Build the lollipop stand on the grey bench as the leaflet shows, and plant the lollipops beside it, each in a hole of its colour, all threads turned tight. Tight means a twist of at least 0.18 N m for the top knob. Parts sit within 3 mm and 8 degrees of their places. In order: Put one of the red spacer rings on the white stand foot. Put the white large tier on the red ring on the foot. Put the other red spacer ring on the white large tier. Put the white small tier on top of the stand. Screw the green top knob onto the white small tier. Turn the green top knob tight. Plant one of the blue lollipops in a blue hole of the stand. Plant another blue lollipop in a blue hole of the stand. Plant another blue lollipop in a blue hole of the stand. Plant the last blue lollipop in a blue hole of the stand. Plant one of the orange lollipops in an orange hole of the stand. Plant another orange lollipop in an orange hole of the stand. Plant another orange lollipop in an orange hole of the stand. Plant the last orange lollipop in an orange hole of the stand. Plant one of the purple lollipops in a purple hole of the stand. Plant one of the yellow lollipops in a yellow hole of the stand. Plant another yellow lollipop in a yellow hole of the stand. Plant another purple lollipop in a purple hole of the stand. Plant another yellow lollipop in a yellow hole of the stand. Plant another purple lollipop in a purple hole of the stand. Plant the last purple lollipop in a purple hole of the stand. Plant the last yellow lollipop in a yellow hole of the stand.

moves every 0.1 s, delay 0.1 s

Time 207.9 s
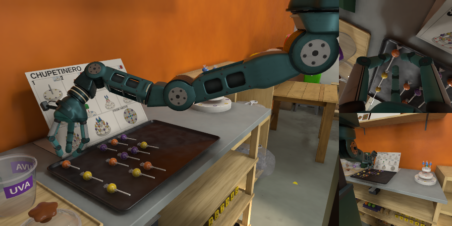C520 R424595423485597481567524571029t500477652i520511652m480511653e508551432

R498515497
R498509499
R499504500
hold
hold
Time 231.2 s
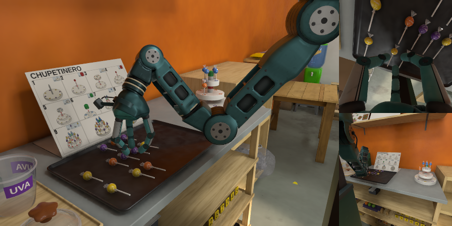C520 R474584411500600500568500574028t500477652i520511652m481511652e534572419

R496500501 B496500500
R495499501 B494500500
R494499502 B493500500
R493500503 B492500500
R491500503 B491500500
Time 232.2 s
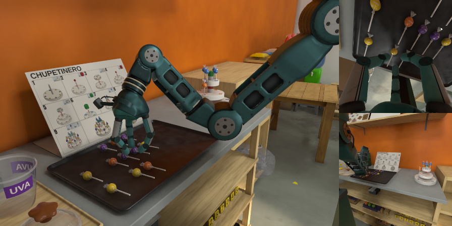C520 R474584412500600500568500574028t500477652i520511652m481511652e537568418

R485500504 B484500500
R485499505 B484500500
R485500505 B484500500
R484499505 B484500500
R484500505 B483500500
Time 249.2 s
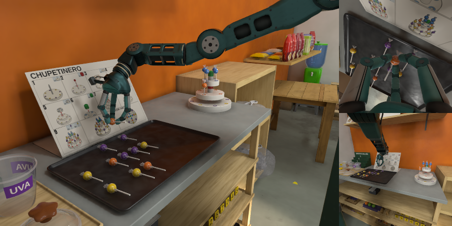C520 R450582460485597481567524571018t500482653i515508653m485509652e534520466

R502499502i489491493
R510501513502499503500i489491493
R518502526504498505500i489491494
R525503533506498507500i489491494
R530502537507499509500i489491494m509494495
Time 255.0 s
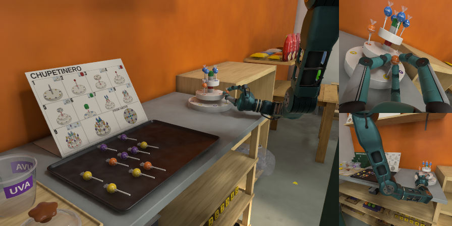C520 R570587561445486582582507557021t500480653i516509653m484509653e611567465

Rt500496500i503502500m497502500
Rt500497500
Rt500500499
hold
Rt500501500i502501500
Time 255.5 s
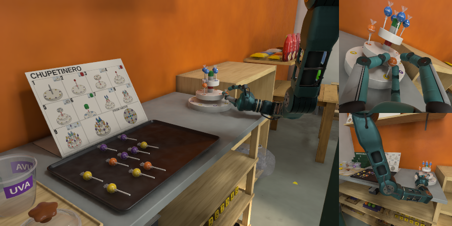C520 R570587561445486582582507557028t500476653i519511653m481511653e611567465

R501503499498500498500i501501499
R502506497495500497500t500499500i502501499m499501499
R506503493494501501500t500497500i503502500m497502500
R510497489495502508500
R514493490494505518500
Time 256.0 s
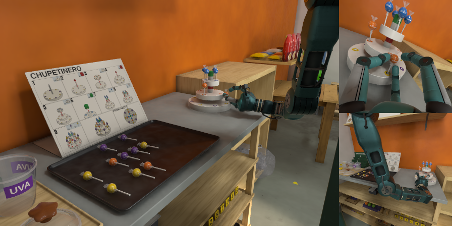C520 R571588560444491583582508556029t500477652i520512652m480511652e611568462

R517490495491508526500t500499500
R519496501485512526500
R519503506480514522500
R507500519477508512500
R492491533476499503500
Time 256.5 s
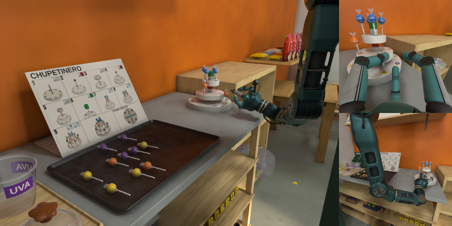C520 R581586558464494593578552534035t500474653i523513653m478513653e609569452

R483479541478492497500
R480472541480488495500
R481470536479487492500
R484469529477487490500
R491472518474490487500
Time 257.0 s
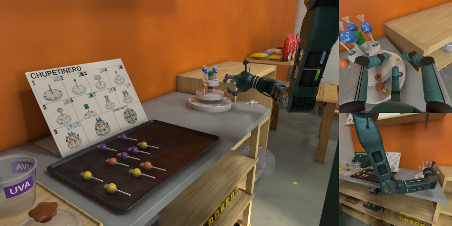C520 R574578576454528584577560522035t500474653i523513653m478513653e610566468

R498476508471495484500
R504482495470502483500
R508488482471508482500
R507497468474512482500
R502506459477513483500
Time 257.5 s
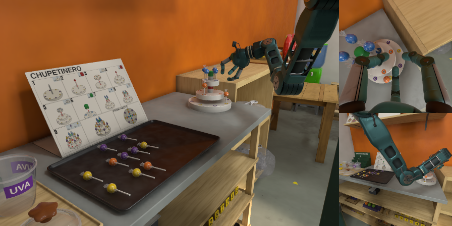C520 R573566578466579551591541498035t500474653i523513653m478513653e609557489

R494520461477509485500
R487532472476503486500
R487532488478499490500
R491525500482497494500
R496516503489498497500
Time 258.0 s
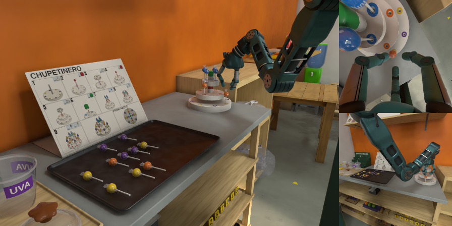C520 R571576561494598519597511477035t500474653i523513653m478513653e600555492

R499509501t500502500i497499500m502499500
R500504499t500505500i495497500m505497500
Rt500505500i494497500
Rt500505500i494497500m505497500
Rt500505500i494497500m505497500
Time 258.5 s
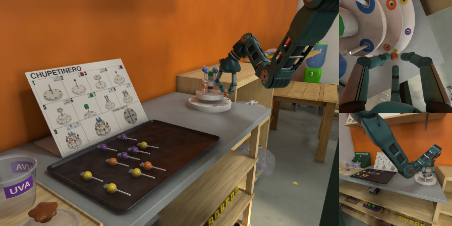C520 R570582562497600506597504478027t500478653i519511653m481511653e599553496

Rt500505500i494497499m505497500
Rt500505500i494497499m505497500
Rt500505500i495497500m505497500
Rt500505500i495497500m505497500
Rt500505500i495497500m505497500
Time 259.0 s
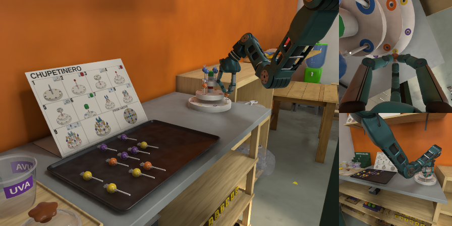C520 R570583562497600506597504478010t500486653i511506653m488507653e599553495

Rt500501500i495497499m501499499
Rt500503498i495497497m506497497
Rt500504497m506496496
Rt500504498
hold
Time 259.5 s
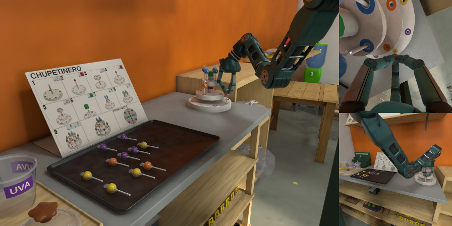C520 R570582562497600506597504478006t500488653i508505653m489506653e599553495

hold
R499487500
R500473499501499499500
R502463494508496490500
R503459491514495479500
R500457498514504474500m504498498
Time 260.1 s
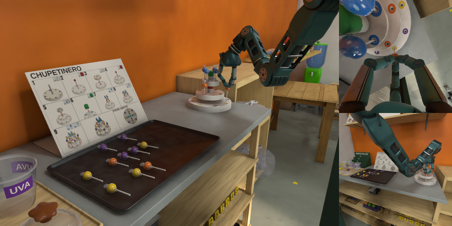C520 R570573561503599510598499480005t500488653i509505653m491505653e597551497

R496456510511517475500
R491457516511526480500
R488459518513530486500
R486462519516531493500
R485466519520529500500
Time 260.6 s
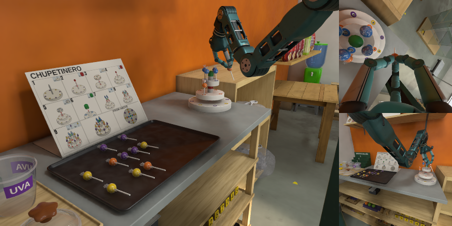C520 R569550566546586522580471448005t500488653i509505653m491505653e579541502

R484476521523523509500
R485487524523516518500
R486498523520507525500
R487506521515499530500
R484510516510491532500
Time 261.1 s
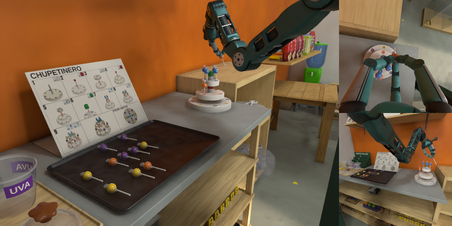C520 R560539578536586536556511418005t500488653i509505653m491505653e574538502

R480510513505485531500
R473512517497481528500
R470515523491479523500
R474516527487483514500
R479517527485488506500
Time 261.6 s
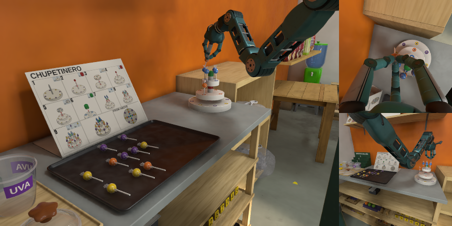C520 R546546588478590539560543433005t500488653i509505653m491505653e587542505

R483516522485491500500
R488514511485492495500
R491512502486493491500i496496497m503499498
R493512497487494488500
R497512484487495481500
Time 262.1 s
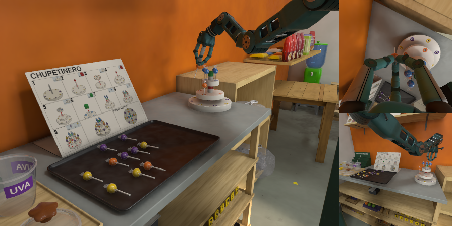C520 R538554596476597508571523434005t500488653i509505653m491505653e584520519

R500511473489495477500
R501511477495499484500i496496497m503499499
R501510487501502494500i496496497m503499499
R502509494502502499500i496496497m503499499
R502506499i496496498m503499499
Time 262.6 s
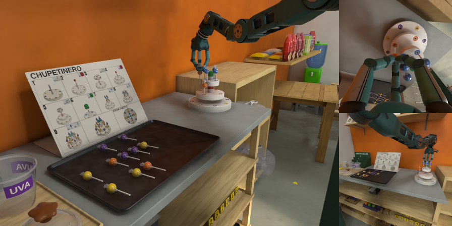C520 R538561586503600494576493435005t500488652i508505653m490506652e576514519

R501504501i496496498m503499499
Rt500504498i496496498m503499499
R499500500i496496497m503499499
Ri496496497m503499499
Ri496496497m503499499
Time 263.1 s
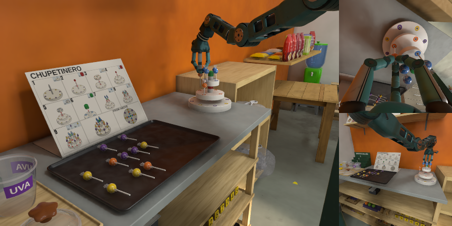C520 R539563586503600494576494435005t500489652i508505653m490505653e576516518

Ri496496497
Ri496496497
R500502499i496496497
R500505499i496496498m503499499
R500506499i496496498m503499499
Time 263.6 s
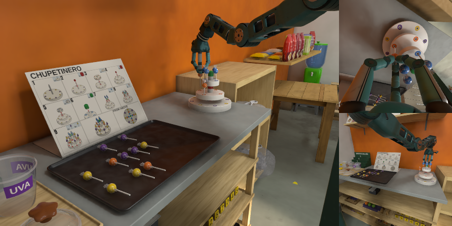C520 R539563586503600494576494435005t500489652i509505653m491505653e576516518

R500506499i496496498m503499499
R500506499i496496497m503499498
R500506500i496496497m503499498
R500505500i496496497m503499498
R500505500i497496497m503499499
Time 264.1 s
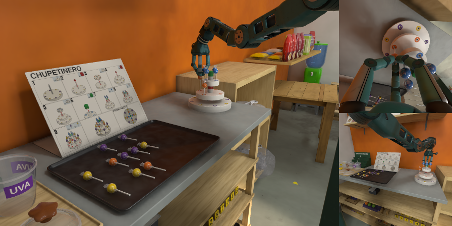C520 R539566586503600494576494435005t500489652i508505653m490506653e576517518

R500505500i497496497m503499499
R500506500i497496498m503499499
R500506500i496496498m503499499
R500504500i496496498m503500499
Ri497496498m503500499
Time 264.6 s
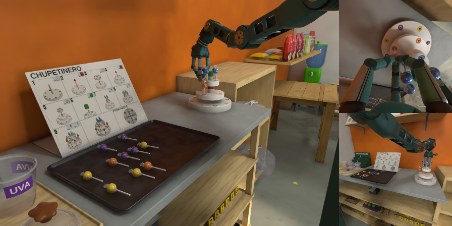C520 R539569586503600494576494435005t500489652i509505653m490506653e577518517

Ri497496498m503500499
Ri497496498m503500499
Ri497496498m503500499
Ri497496498m503500499
Rt500503499i497496498m503500499
Rt500501499i499498499m501500499
Rt500499500i501500500m499500500
hold
Rt500498500i502501500m498501500
Rt500497500i502501500m498501500
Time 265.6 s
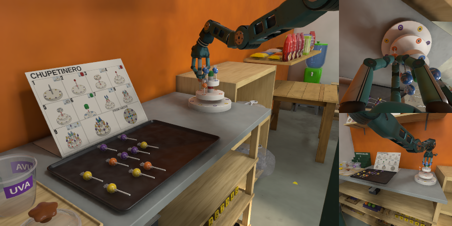C520 R539569586503600494576494435007t500488652i509505653m490506653e577518517

Rt500496500i504502500m496502500
Rt500495500i506504500m495503500
hold
hold
hold
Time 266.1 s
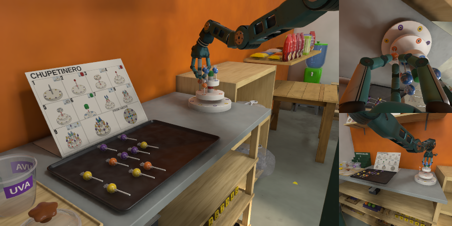C520 R539569586503600494576494435017t500483652i514508653m485508653e577518517

R498491500501498500500t500496500i504502500m496502500
R495478500501494500500
R482474493502485501500
R468480482504476500500
R462490469504474500500
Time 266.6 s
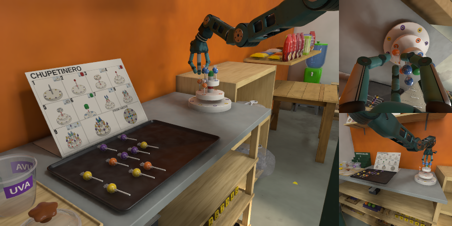C520 R535562585503600497582496444028t500478652i519511653m481511653e575516518

R463497460502477500500
R468502453500481499500
R473504451500485499500
R478506449499487499500
R480507448498488499500
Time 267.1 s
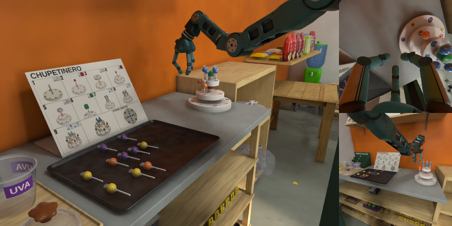C520 R517560563504600503598497480028t500478652i520511653m480511653e566526507

R481507448498489499500
R483508447498489498500
R485508447498489498500
R486507447498490499500
R486507446498490499500
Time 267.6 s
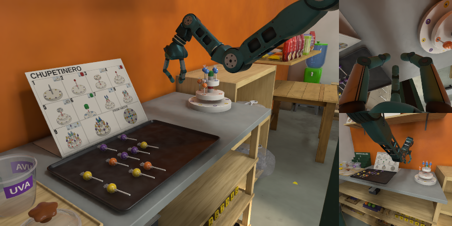C520 R507564535506600502600494502028t500478652i520511653m480511653e562538493

R487507446498490499500
R487507446498490499500
R487507446498490499500
R487507445498490499500
R488506446498490500500
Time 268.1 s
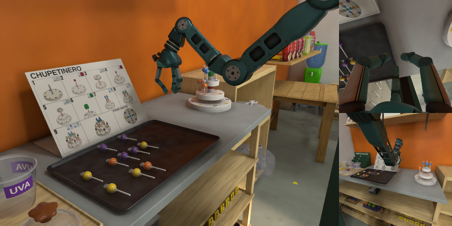C520 R500568505507600501598493521028t500478652i520511653m480511653e559545478

R488506446498490500500
R488507446498490500500
R487507446498490501500
R487506446498490501500
R488507445499490501500
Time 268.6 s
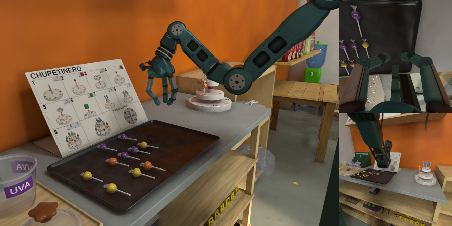C520 R493572476507600500592494539028t500478652i520511653m480511653e557549464

R489507446499490502500
R490508446499490502500
R491509446499490502500
R491511446499489502500
R491512446499489503500
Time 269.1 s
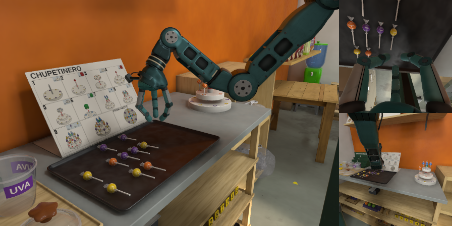C520 R488575449505600500584496554028t500478652i520511653m480511653e556551451

R492516447500488503500
R494521450500486503500
R496521465500489503500
R498519485
R500514498499499501500
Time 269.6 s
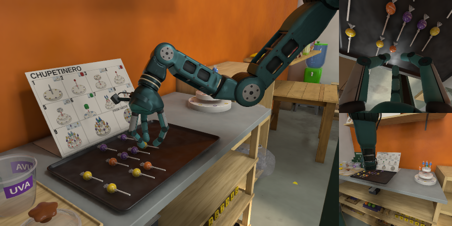C520 R483585420500600501569499573029t500478652i520511653m480511653e556551440

R500509501
R500505501
hold
hold
R499512500500498500500
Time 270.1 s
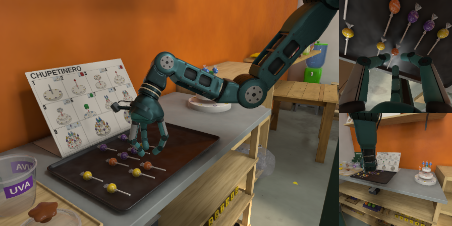C520 R483590419500600500568500573029t500478652i520511653m480511653e558552440

R499523499500496500500
R499525499
R499521499500499500500
R500515500
R500509500
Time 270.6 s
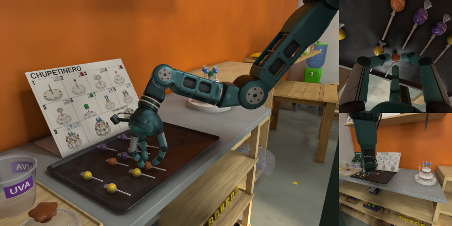C520 R483600419500600500565500576028t500478652i520511653m480511653e559553440

hold
hold
R500500500t500502500i497498500m503498500
Rt500505500i495497500m505497500
hold
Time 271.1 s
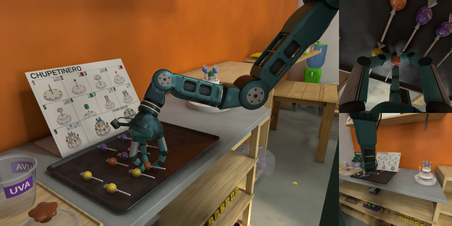C520 R483602419500600500565500576028t500478652i519511653m481511653e559553440

Rt500505500i495497499m505497499
Rt500501500i498499499m502499499
Rt500504498i494496497m506497497
Rt500508496i490494495m510494495
Rt500510495i488493494m512493494
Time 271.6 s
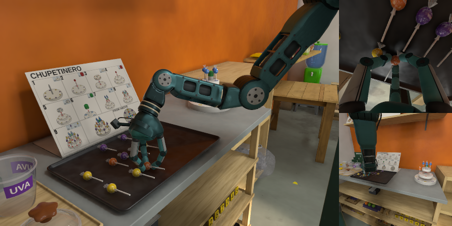C520 R483602419500600500565500576020t500481653i516509653m484509653e559553440

Rt500509496
hold
hold
R502482503501500502500m510494494
R504466508502500504500
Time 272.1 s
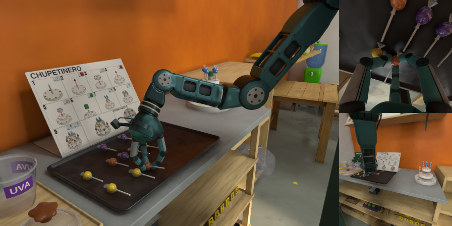C520 R483601419500600500565500576018t500482652i515509653m485509652e559553440

R512467522505500510500
R521478537508500514500
R526486546509500515500
R526491548508501514500
R525495548508501512500
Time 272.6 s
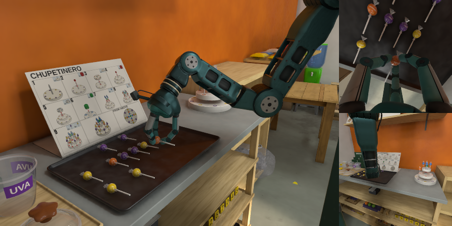C520 R491588436478597511565506576018t500482652i515509653m485508652e572561444

R524496548509501510500
R524497548509501509500
R525497548509502509500
R526496548509503509500
R527495547509503509500
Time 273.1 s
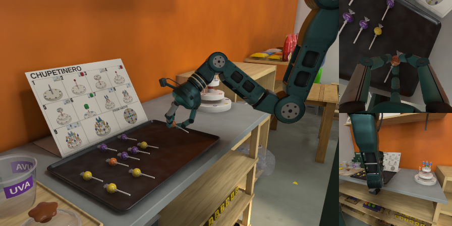C520 R504585462460588526565507576018t500482652i515509653m485508652e593568449

R527495546510503509500i489493494m509494496
R526496546511504509500
R526495545511504508500
R527495545511505508500
R528495545512506508500
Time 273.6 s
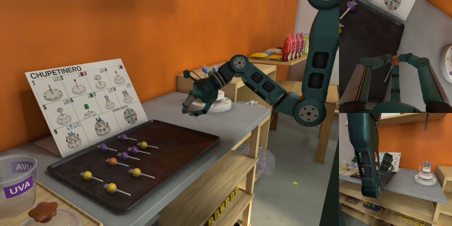C520 R517582485449575542568506573018t500482652i515509652m485509652e609569445

R528495545512507508500
R528494545512507508500
R528495545512507508500
R528496544513508508500
R528497544513509508500
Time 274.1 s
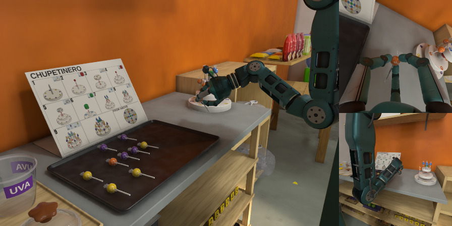C520 R533578513445554564576502565018t500482652i515509652m485509652e615568437

R529496544513509508500t500509496i490492494m509493495
R531497543513509508500i490492494m509493495
R531498542514509508500i490492494m509493495
R531498542514509509500i490492494m509493495
R532499542514509509500i490492495m509493496
